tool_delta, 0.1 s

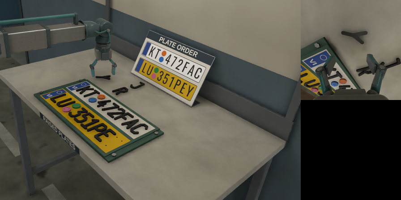R -175 669 1341, 0 100 0, 94 0 34, 85. Camera 710, 4 51 86, 100 -7 0

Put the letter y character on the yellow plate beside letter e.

R546509507500501505500
